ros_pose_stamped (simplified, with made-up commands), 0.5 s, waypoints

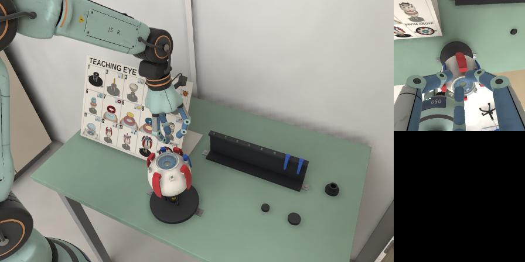R 382 -146 1037, -8 -12 -99, -55 -82 15, 25, tips 0 -21 146, 18 10 146, -18 10 146. Base. Camera -121 -520 1646, 62 36 -70, 45 -89 -6
pose: {position: {x: 0.3821, y: -0.1461, z: 1.0373}, orientation: {x: 0.954, y: -0.290, z: -0.022, w: 0.072}}
gripper: {position: 0.0251}
thumb: {thumb_x: 0.0000, thumb_y: -0.0208, thumb_z: 0.1462}
index: {index_x: 0.0177, index_y: 0.0098, index_z: 0.1463}
middle: {middle_x: -0.0179, middle_y: 0.0101, middle_z: 0.1464}
base: {forward: 0.0000, left: 0.0000, turn_left: 0.000}

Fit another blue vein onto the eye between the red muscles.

pose: {position: {x: 0.4409, y: -0.2522, z: 1.0132}, orientation: {x: 0.990, y: 0.130, z: 0.043, w: 0.046}}
gripper: {position: 0.0256}
thumb: {thumb_x: 0.0000, thumb_y: -0.0211, thumb_z: 0.1463}
index: {index_x: 0.0182, index_y: 0.0103, index_z: 0.1463}
middle: {middle_x: -0.0182, middle_y: 0.0105, middle_z: 0.1465}
base: {forward: 0.0007, left: -0.0001, turn_left: 0.000}
